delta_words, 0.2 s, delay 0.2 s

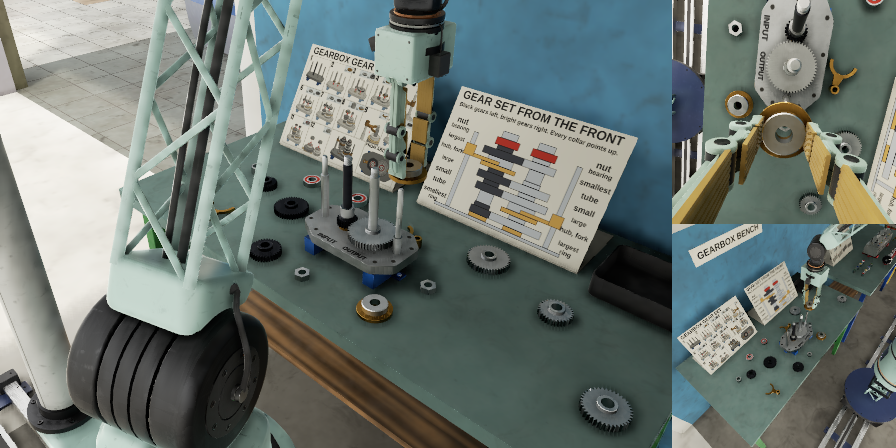R 134 516 998, 1 100 -1, 69 0 73, 50. Camera 798, 0 55 83, 100 0 0

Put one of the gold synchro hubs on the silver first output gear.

R left 51 down 3 away 52 tipaway 1 tipleft 1 close 9
